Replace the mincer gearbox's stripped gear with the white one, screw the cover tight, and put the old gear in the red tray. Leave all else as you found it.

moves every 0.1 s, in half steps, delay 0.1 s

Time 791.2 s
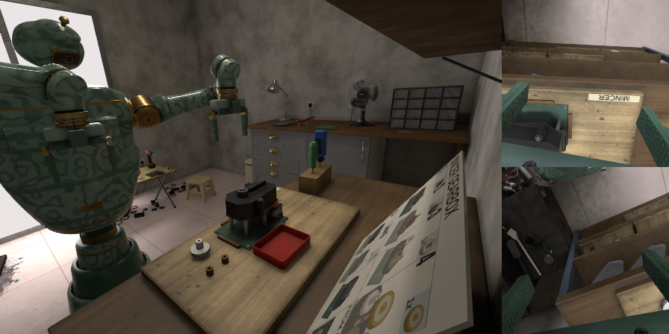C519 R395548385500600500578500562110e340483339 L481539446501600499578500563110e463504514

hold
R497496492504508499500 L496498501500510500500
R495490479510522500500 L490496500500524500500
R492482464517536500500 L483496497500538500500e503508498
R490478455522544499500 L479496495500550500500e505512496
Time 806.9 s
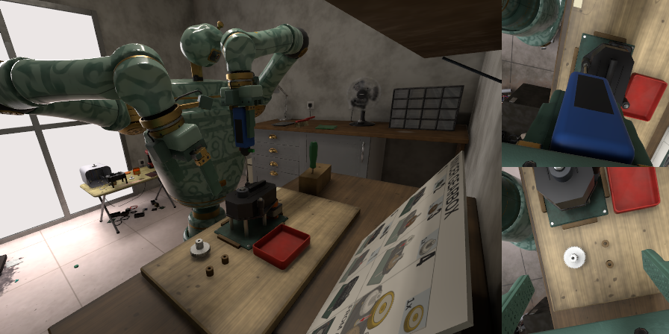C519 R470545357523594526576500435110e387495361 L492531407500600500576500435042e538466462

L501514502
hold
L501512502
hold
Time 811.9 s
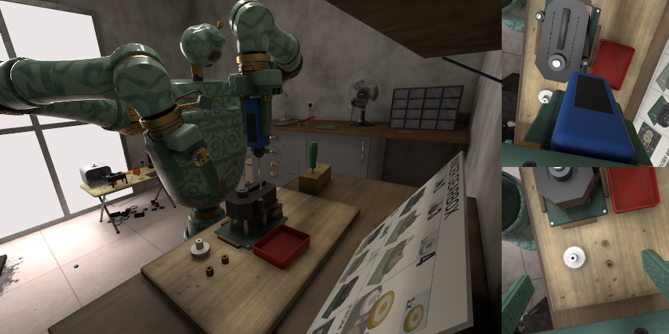C519 R470545357523594526576500435110e387495361 L501525379500600500576500435042e530482444

hold
L498504501
L497516500
L496524498
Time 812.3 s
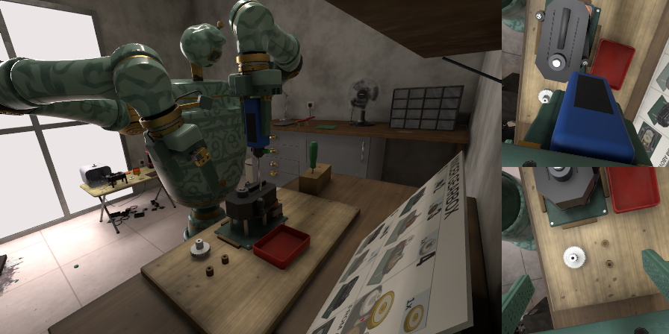C519 R470545357523594526576500435110e387495361 L501525379500600500576500435042e530482444

L497526500
L498522501
L500512503
L498508501
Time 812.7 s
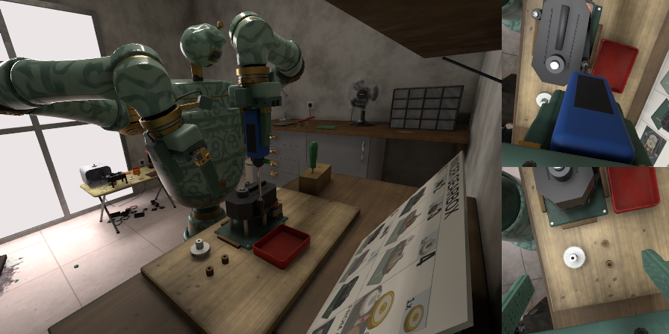C519 R470545357523594526576500435110e387495361 L500531378500600500576500435042e531485443

L498506501
hold
L500506500
hold
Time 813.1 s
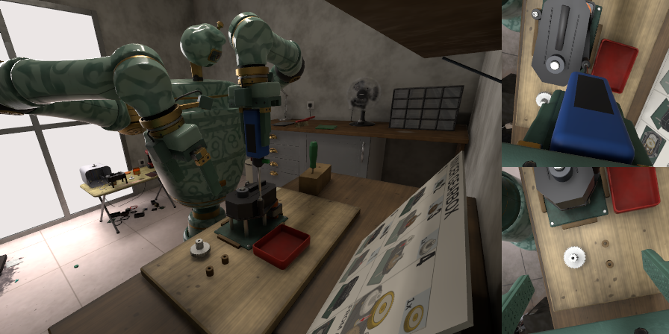C519 R470545357523594526576500435110e387495361 L500531379500600500576499435042e531485444

hold
hold
hold
L498510501
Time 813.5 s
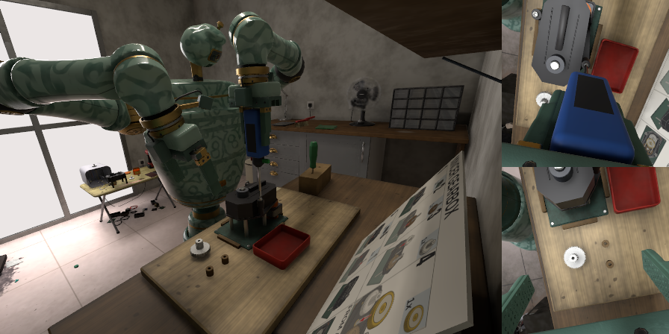C519 R470545357523594526576500435110e387495361 L500531379500600500576500435042e531485444

L500514500
hold
L500514500
hold
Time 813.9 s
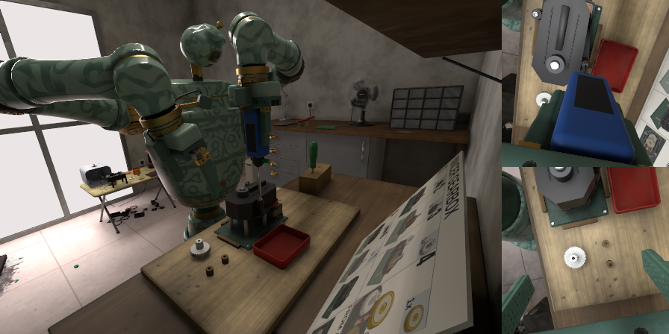C519 R470545357523594526576500435110e387495361 L500530379500600499576499435042e531485444

L500514500
hold
L500514500
hold
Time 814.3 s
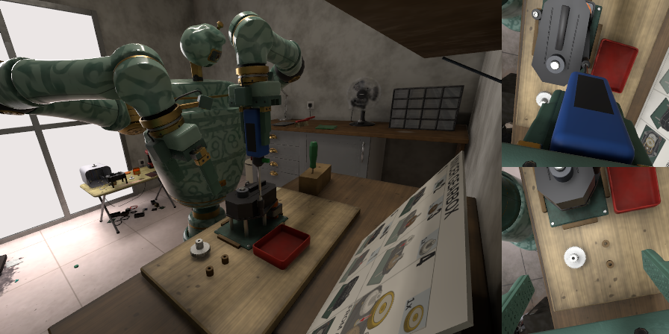C519 R470545357523594526576500435110e387495361 L500530379500600499576499435042e531485444

L500514500
hold
L500514500
L500514500
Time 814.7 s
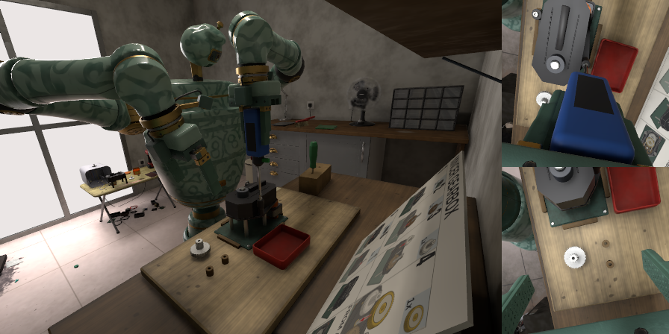C519 R470545357523594526576500435110e387495361 L500530379500600499576499435042e531485444

hold
L500514500
hold
L500514500
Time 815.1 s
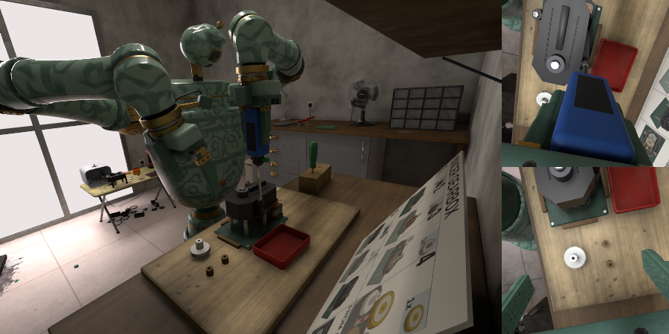C519 R470545357523594526576500435110e387495361 L500530379500600499576499435042e531485444

hold
L500514500
hold
hold
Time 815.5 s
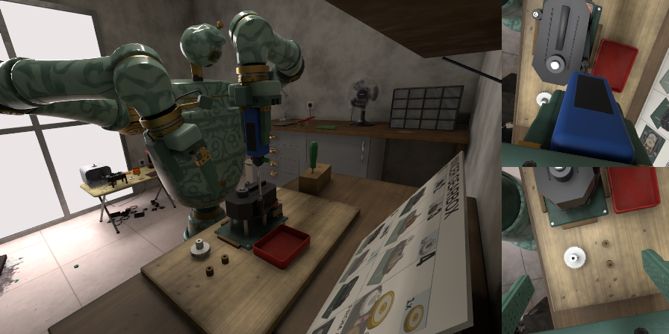C519 R470545357523594526576500435110e387495361 L500530379500600499576500435042e531485444

hold
hold
L500514500
hold
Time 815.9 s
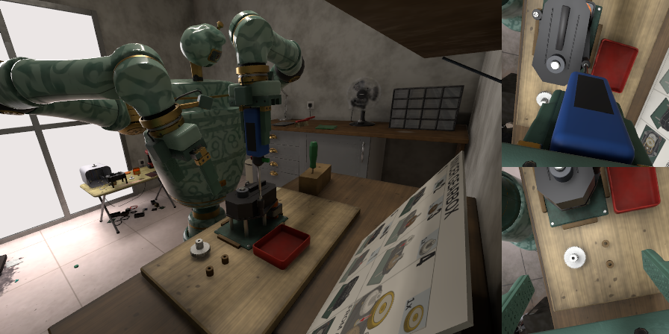C519 R470545357523594526576500435110e387495361 L500530379500600499576499435042e531485444

hold
hold
hold
hold
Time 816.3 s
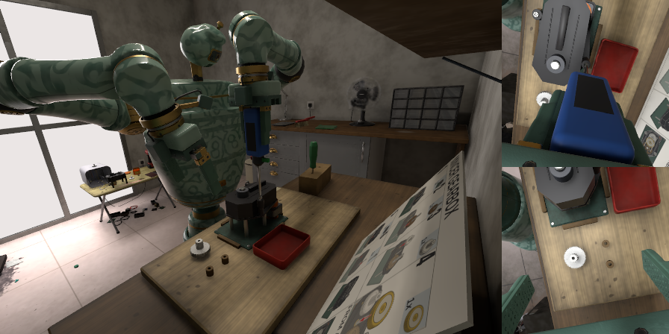C519 R470545357523594526576500435110e387495361 L500530379500600499576499435042e531485444

hold
hold
hold
L500512500
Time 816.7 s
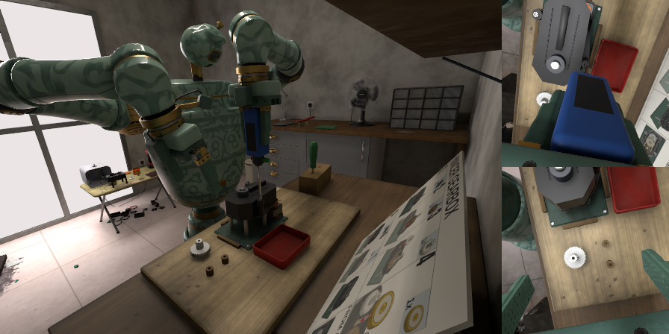C519 R470545357523594526576500435110e387495361 L500530379500600499576499435042e531485444

hold
L500514500
hold
hold
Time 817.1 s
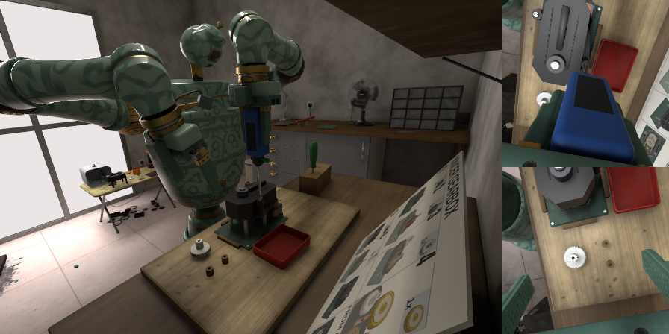C519 R470545357523594526576500435110e387495361 L500530379500600499576499435042e531485444

hold
hold
hold
L500488500
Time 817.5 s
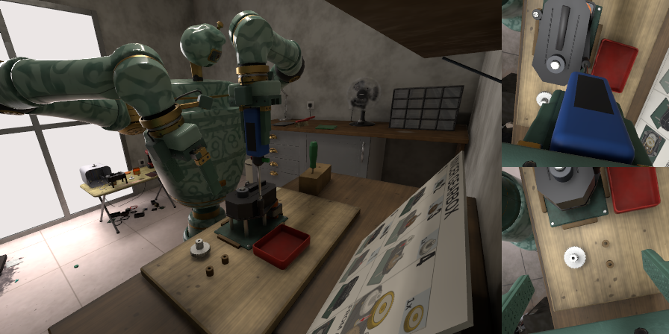C519 R470545357523594526576500435110e387495361 L500530379500600499576499435042e531485444

R504500502 L504462502
R514502519497500502500 L519446523499500498500
R528506542492500506500e534478500 L537452548496500495500
R542508558488500511500 L552470566494500492500
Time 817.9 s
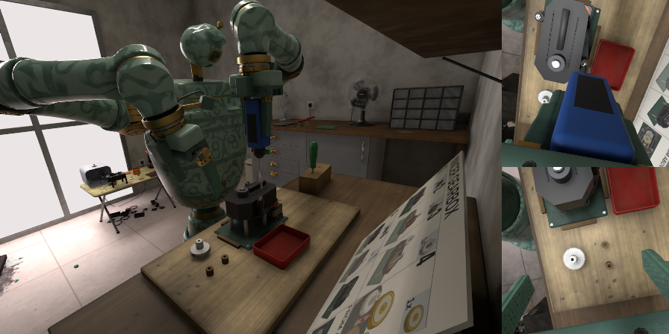C519 R471546358522594525576500435110e389494361 L502524380501600499576499435042e532481446

R552508566487500512500 L563488573494500492500
R555512569485500511500 L564498575494500492500
R554512572487500509500 L562498576494500492500
R553510573488500511500 L560498577493500490500
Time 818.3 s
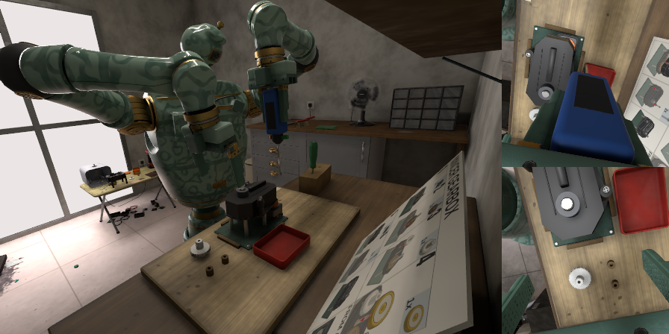C519 R482548372513598516576500435110e402487362 L515521395507600494576491435042e548477460

R553510573487498512500 L563498578493500490500
R552510569485498511500e596458542 L564498575493500490500
R548510564487500509500e591446558 L563500573492500489500
R536506550490500507500e574452558 L560502573493500487500
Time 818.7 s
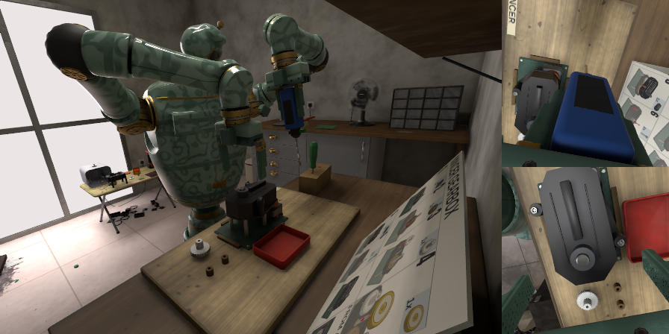C519 R494551387504600505576500435110e423479368 L529521411514598487575481436042e561477478

R526504536494500505500e552468544 L556500568493500487500
R514502519e526486523 L544500555493500490500
L531500539495500494500
L517498520
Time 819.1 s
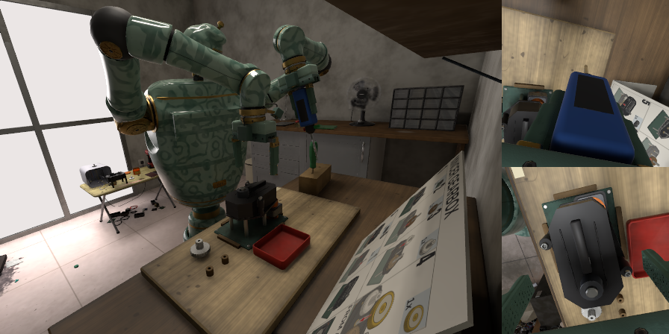C519 R501552396500600500576500435110e435471378 L541521425521596481573471438042e569480495

hold
L498498501
hold
R498500501 L498498501499500498500
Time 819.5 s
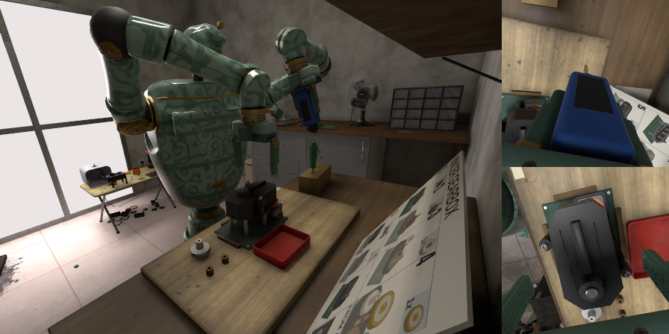C519 R501552396500600500576500435110e435471378 L543522427523595480572470438042e570481498

hold
hold
R498500501
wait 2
R492524496
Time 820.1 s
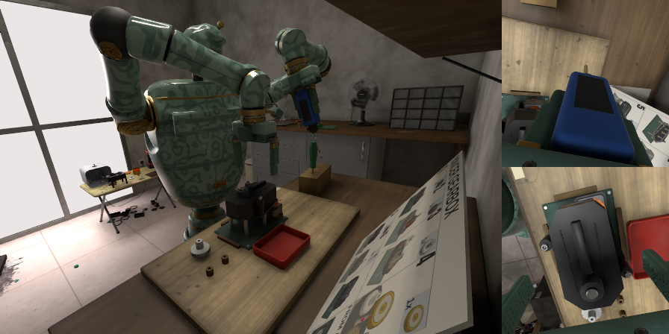C519 R501552396500600500576500435110e435471378 L543522427523595480572469438042e570481498

R486550491
R486566488
R489570491e515528489
R492562496498500501500
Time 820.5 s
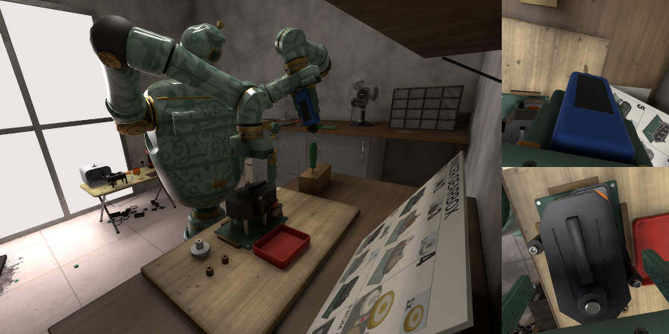C519 R498564393500600500576500435110e436476375 L543522427523595480572469438042e570481498

R496544501
R498524501
hold
hold
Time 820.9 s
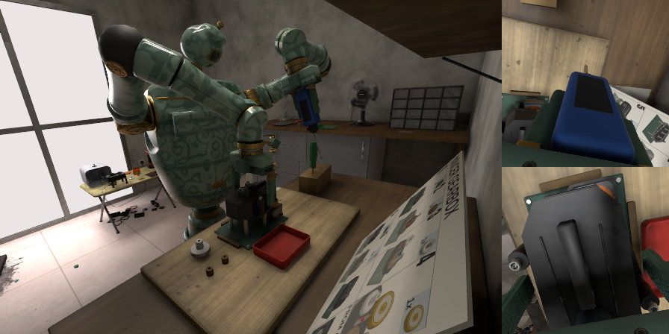C519 R498572393499600500576500435110e439480374 L543522427523595480572469438042e570481498

R498498501500500500460
R498498501500500500460
R498498501500500500460
R498498501500500500490
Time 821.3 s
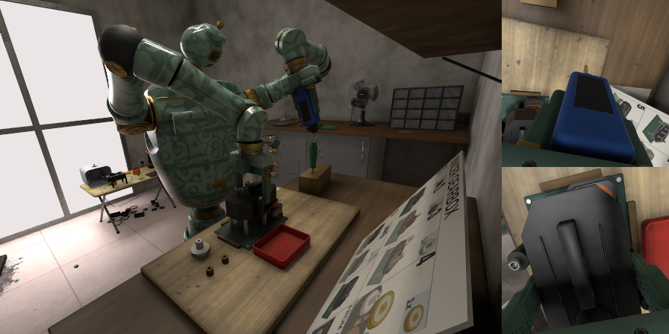C519 R498572393499600500576500435083e439480374 L543522427523595480572469438042e570481498

R498494501500500500490
R500470500500500500490
R500442500
R500420493
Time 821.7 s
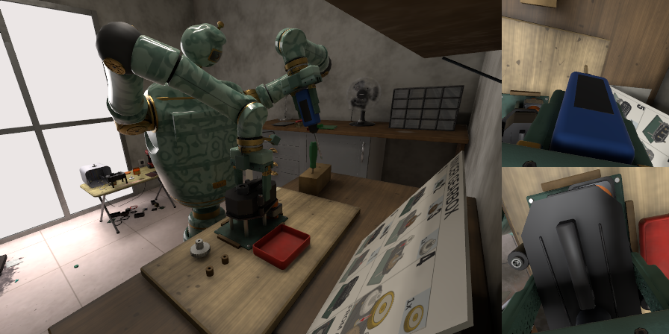C519 R498568393499600500576500435083e438479374 L543522427523595480572469438042e570481498

R498416480
R496440446
R493470414
R490494397
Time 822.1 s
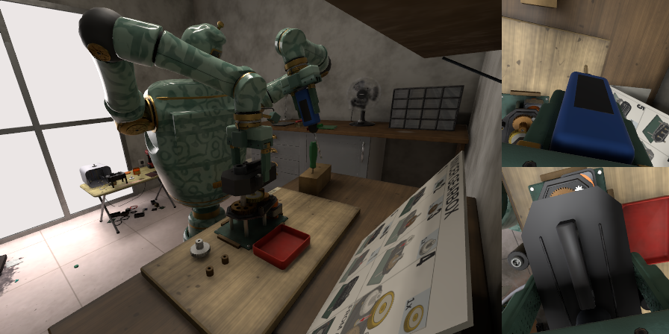C519 R497553385499600500576500435083e431472375 L543522428523595480572469438042e570481498

R489506395
R490512397
R491512395
R491510395e492544476
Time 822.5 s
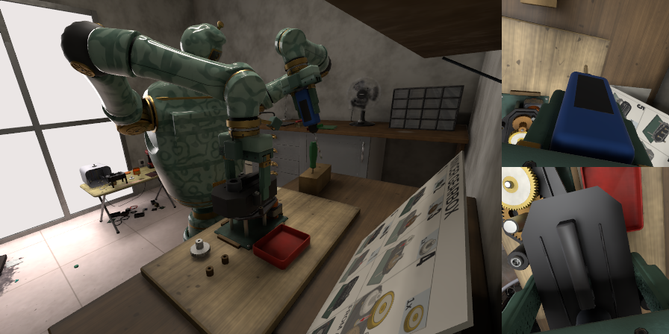C519 R495555362499600501576501435083e426479369 L543522427523595480572469438042e570481498

R490514394e492552476
R490526401e506558478
R492542410e508568480 Le500500500
R493568436
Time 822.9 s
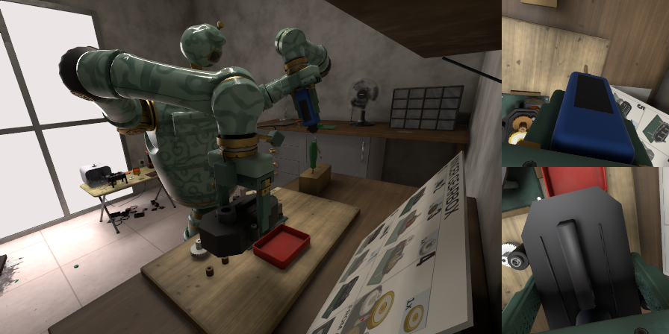C519 R493559339499600501576501435083e425490364 L543522427523595480572469438042e570481498

R495590462
R498600484
R500596497
R501578504
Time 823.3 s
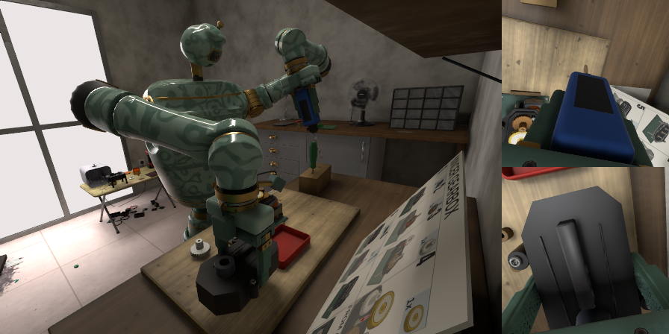C519 R492579332499600500576501435083e428505361 L543522427523595480572469438042e570481498

R501554504
R501526504
R500508503
hold
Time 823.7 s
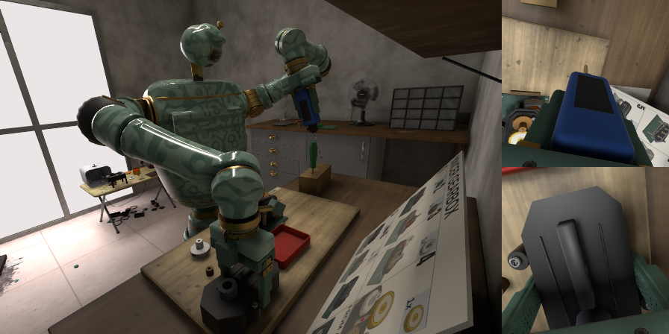C519 R492589332500600500576500435083e429512361 L543522427523595480572469438042e570481498

hold
R500498500
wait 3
R500500503500500500521
hold
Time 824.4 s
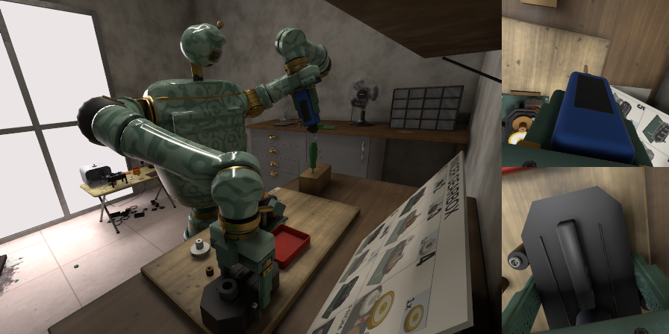C519 R492589332500600500576500435083e429512361 L543522427523595480572469438042e570481498

hold
hold
R498496501
R500478500
R501450502
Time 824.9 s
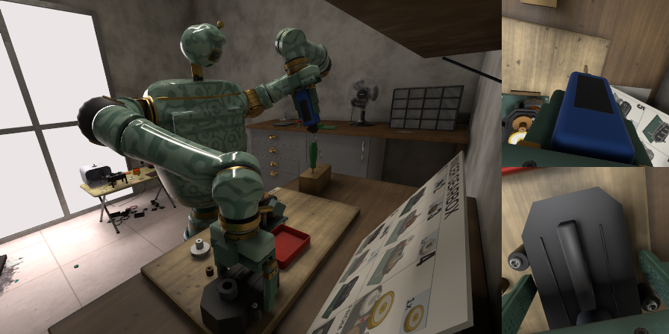C519 R492589332499600500576500435104e429512361 L543522427523595480572469438042e570481498

R501428502
R500414500
R499408506
R501406514500500500468
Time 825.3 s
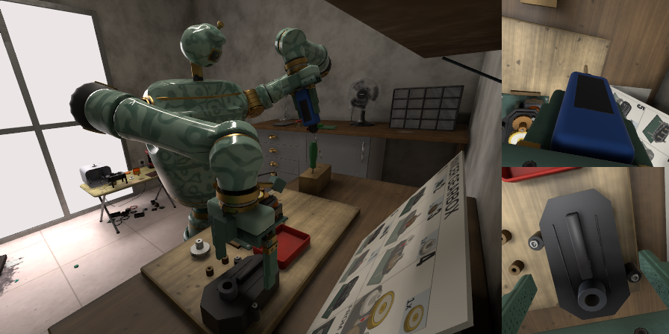C519 R492574332500600500576500435104e427504361 L543522427523595480572469438042e570481498

R506424543
R510452576
R513476597
R514490608e502462513
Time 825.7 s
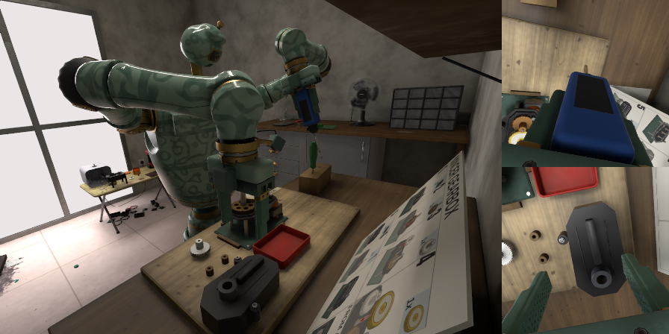C519 R493559341500600499576499435072e425494362 L543522427523595480572469438042e570481498

R513498611
R513500611
R515502610
R515502610
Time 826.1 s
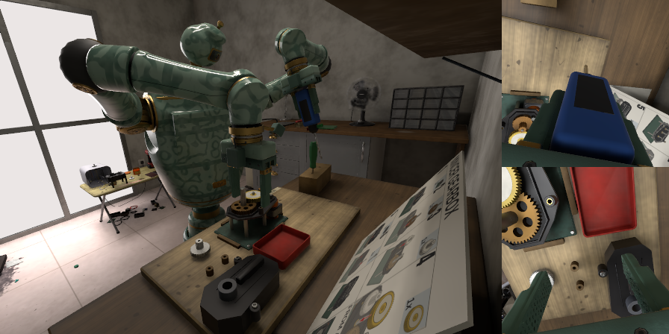C519 R497557364500600499576500435072e426486365 L543522427523595480572469438042e570481498

R515500610
R514498608502500499500e540454542
R511498591e540444552
R507500569e531454547
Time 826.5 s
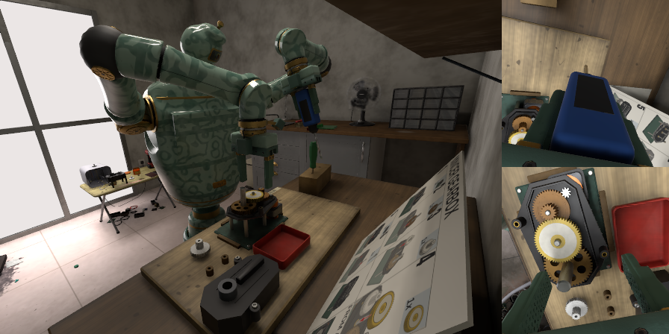C519 R500558388500600499576500435072e434479372 L543522427523595480572469438042e570481498

R505500541503500500500e518474529
hold
hold
R498498501
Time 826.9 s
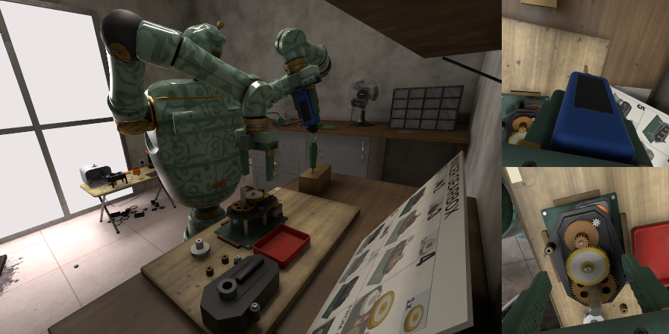C519 R502558397500600500576500435072e439472379 L543522427523595480572469438042e570481498

hold
R493512497
R486528488
R484544484
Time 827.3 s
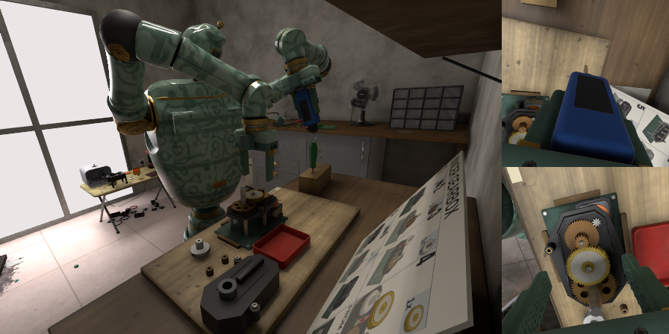C519 R501559397500600500576501435072e438473378 L543522428523595480572469438042e570481498

R486554488
R491552494
R496540498
R497524500
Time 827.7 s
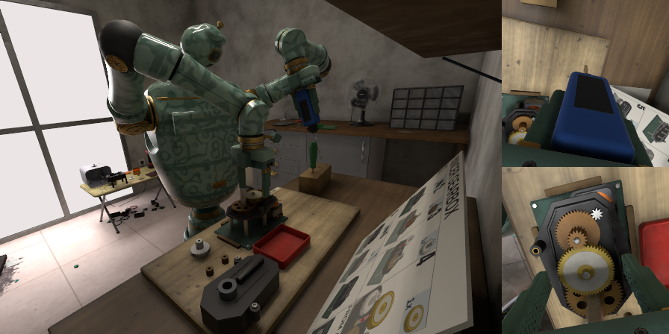C519 R499570394499600500576501435072e439478375 L543522427523595480572469438042e570481498

hold
hold
R500498503499500498460
R500498503499500498460
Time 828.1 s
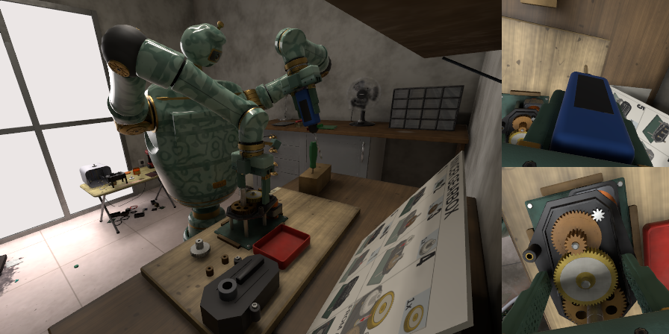C519 R498573394500600500576500435072e440480375 L543522427523595480572469438042e570481498

R498500501500500500460
R498500501500500500490
R498498501500500500490
R498480501500500500490
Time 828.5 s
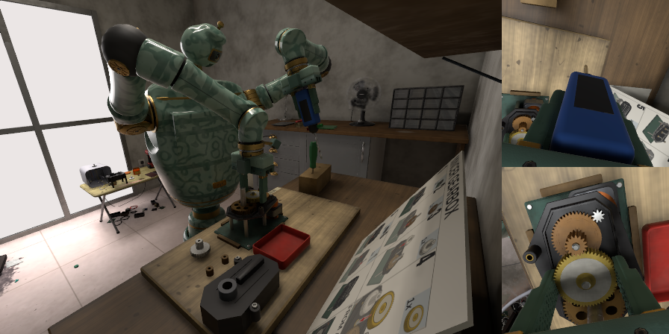C519 R499573394500600500576500434054e440480375 L543522427523595480572469438042e570481498

R498454501
R504432499
R514420495
R542432490
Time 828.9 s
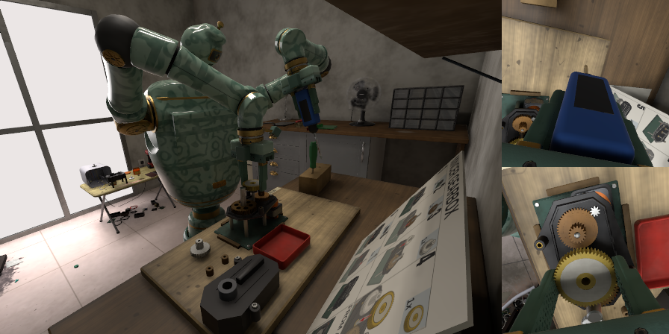C519 R499562394500600500576500435054e437475376 L543522427523595480572469438042e570481498

R571458486
R589480483
R595494481
R595504481
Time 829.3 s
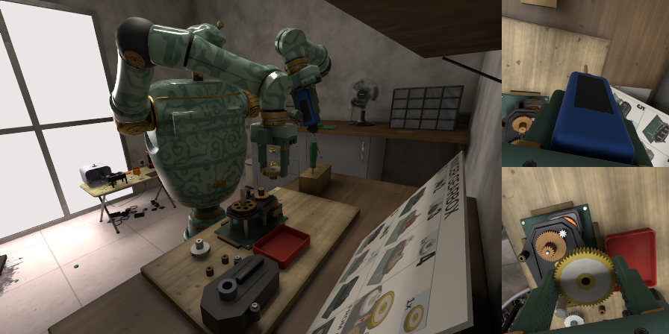C519 R515554391499600501576501435054e444476380 L543522427523595480572469438042e570481498

R595512481
R580534484e567576525
R556564489e552584514
R530586493e529582499
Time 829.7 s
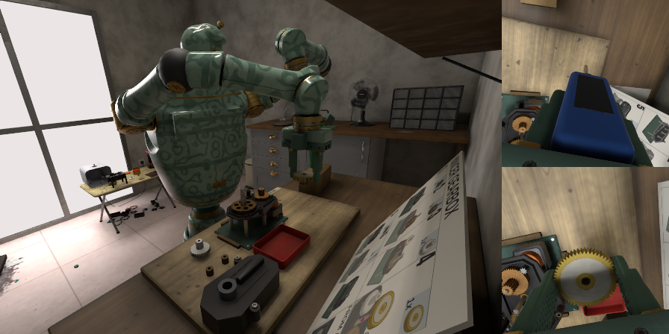C519 R533559387499600501576501435054e460489387 L543522427523595480572469438042e570481498

R510596497
R501594502
R500592503
R498578501
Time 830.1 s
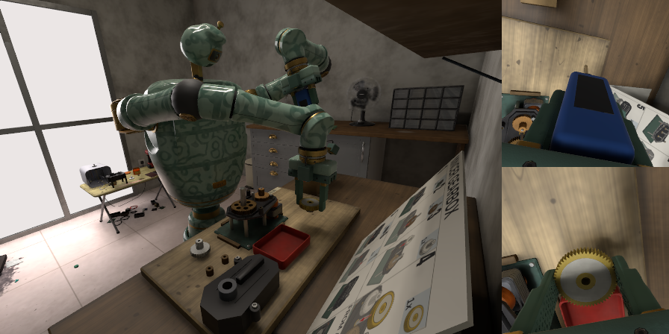C519 R536579386500600500576500435054e465505387 L543522427523595480572469438042e570481498

R498560501
R498534501
R498512501
hold
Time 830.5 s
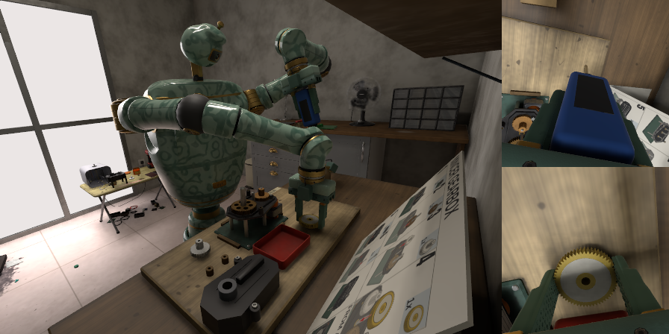C519 R536590386500600500576500434054e466513387 L543522427523595480572469438042e570481498

hold
R500498500500500500500
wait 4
R498500501500500500518
hold
